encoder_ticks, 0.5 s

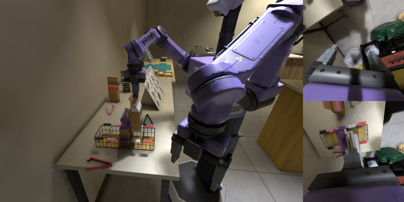R joints 133 13 60 85 -17 -95 16, 494 -18 1139, 0 0 -100, -93 36 0, 3. L joints 170 11 -21 104 14 -74 32, 440 419 1137, 0 0 -100, -51 86 0, 94. Torso joints 785. Base. Camera 610 603 1440, -27 -84 -47, -96 29 2
3562,2190,2727,3011,1853,966,2228,3,3977,2172,1807,3229,2204,1210,2409,94,785,0,0,2048

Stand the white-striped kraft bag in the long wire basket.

3466,2185,2682,3078,1700,1127,2216,0,3978,2172,1806,3230,2203,1211,2408,94,785,0,0,2048
